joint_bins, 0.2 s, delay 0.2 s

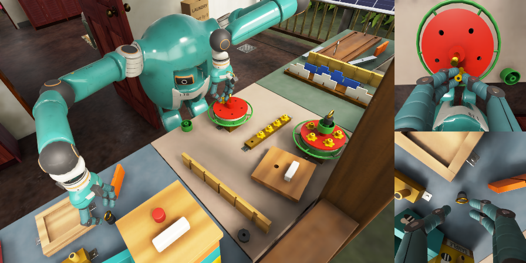R joints 107 84 -75 64 99 -91 -134, 585 -489 72, 3 0 -100, -76 65 -2, 34, tips 0 -26 145, 12 25 146, -12 25 146. L joints 140 54 -89 124 -65 77 11, 352 39 100, -2 1 -100, 10 -100 -1, 3, tips 0 10 146, 12 -10 146, -12 -10 147. Torso joints 376. Base. Camera 996 -331 654, -67 25 -70, 44 89 -10

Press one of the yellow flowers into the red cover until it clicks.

128 127 128 126 128 128 127 69 128 128 128 128 128 128 128 128 128 124 127 126 126 123 126 126 0 128 128 128 128 128 128 128 128 128 128 128 128 128
